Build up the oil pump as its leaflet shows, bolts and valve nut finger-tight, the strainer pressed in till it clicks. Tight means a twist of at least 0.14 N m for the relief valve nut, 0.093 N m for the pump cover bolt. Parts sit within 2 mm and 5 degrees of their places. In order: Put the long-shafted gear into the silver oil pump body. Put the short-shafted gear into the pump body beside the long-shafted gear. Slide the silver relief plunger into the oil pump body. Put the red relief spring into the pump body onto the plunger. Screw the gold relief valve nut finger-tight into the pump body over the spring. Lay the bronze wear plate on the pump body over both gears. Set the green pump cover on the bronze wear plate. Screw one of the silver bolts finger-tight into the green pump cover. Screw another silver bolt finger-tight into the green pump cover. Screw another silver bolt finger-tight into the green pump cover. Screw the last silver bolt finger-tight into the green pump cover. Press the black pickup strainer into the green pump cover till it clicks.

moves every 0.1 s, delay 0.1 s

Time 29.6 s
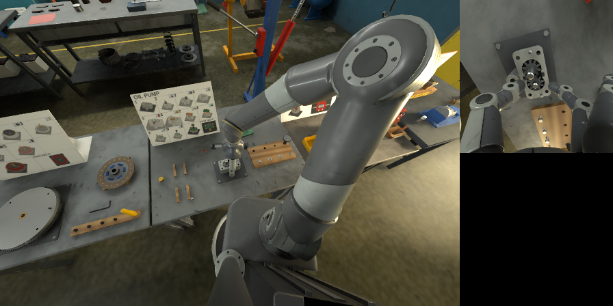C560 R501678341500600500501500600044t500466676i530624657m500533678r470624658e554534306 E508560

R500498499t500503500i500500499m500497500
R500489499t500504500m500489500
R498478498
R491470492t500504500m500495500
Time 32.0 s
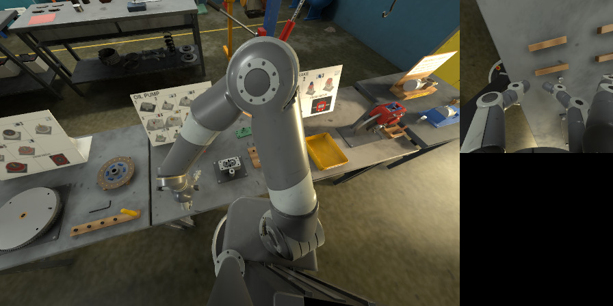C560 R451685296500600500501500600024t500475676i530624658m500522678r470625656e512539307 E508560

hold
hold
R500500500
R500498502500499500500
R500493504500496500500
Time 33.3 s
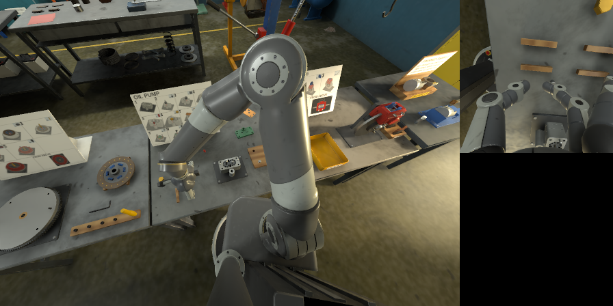C560 R450683308500600499463500593024t500475676i530625657m500522678r470625656e518543315 E508560

R500505511501489500500
R500503505501495500500
hold
hold
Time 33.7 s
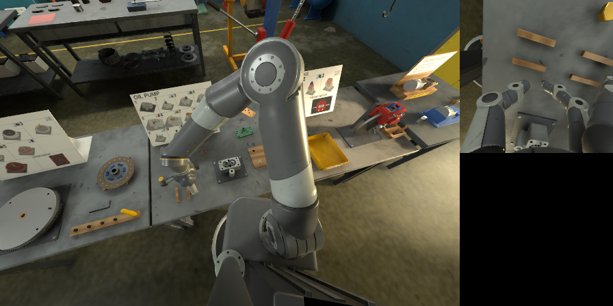C560 R450685312500600500451500587024t500475676i530625657m500522678r470625656e518544318 E508560

hold
R500496505
R500493510
R500498513
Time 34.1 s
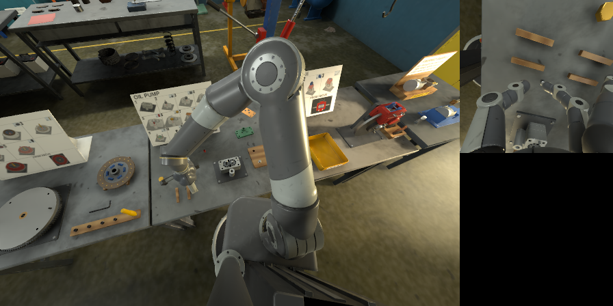C560 R450683314500600500451500587024t500475676i530625657m500522678r470625656e520544317 E508560

R500505514
R500505509
hold
R500499500500500500500
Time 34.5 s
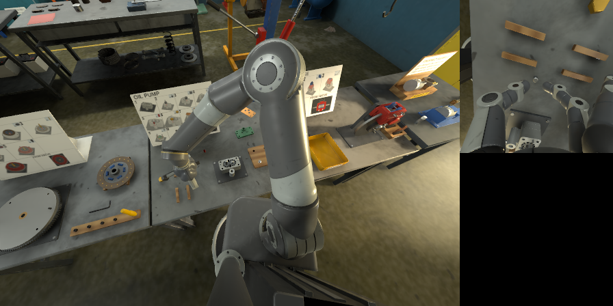C560 R450685318500600500451500587024t500475676i530625657m500522678r470625656e520545319 E508560

R500500500
R500501500500501500500
R500502500500507500500
R501502499500513500500
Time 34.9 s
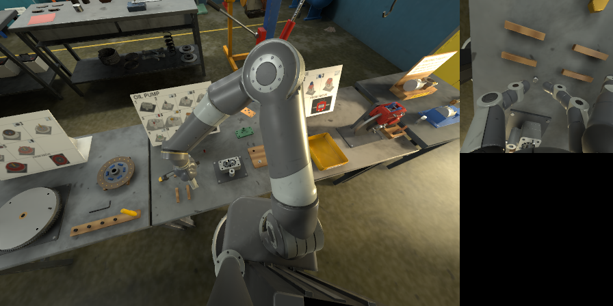C560 R450685318500600500455500589024t500475676i530625657m500522678r470625656e519546319 E508560

R501503499500516500500e498500499
R501504500500516500500
R500504500500516500500
R500503500500516500500
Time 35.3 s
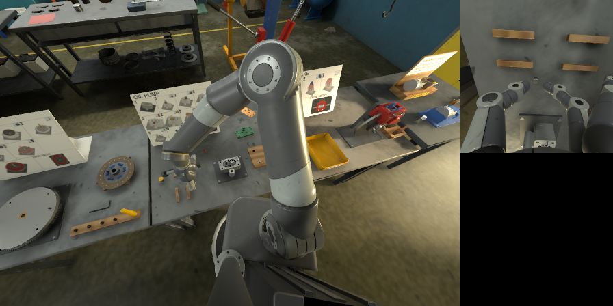C560 R450687318500600500479500598024t500475676i530625657m500522678r470625656e518545318 E508560

R501503500500516500500
R501504500500515500500
R500506499500510500500
R500508499500505500500
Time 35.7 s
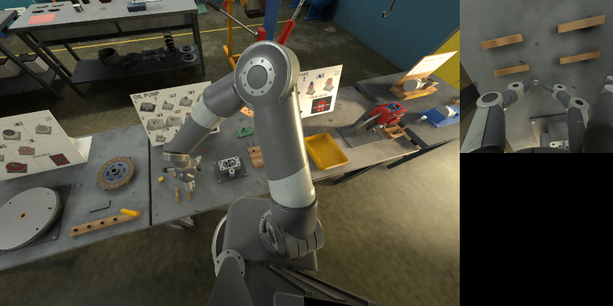C560 R450689318500600500500500600024t500475676i530625657m500522678r470625656e515545318 E508560

R500509500
R500508500
R500505500
hold
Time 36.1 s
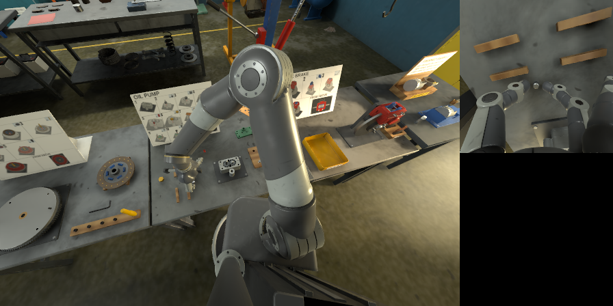C560 R450692318500600499501501600024t500475676i530625657m500522678r470625656e513547319 E508560

hold
Rt500505500m500495500
hold
Rt500505500
Rt500505500m500495500
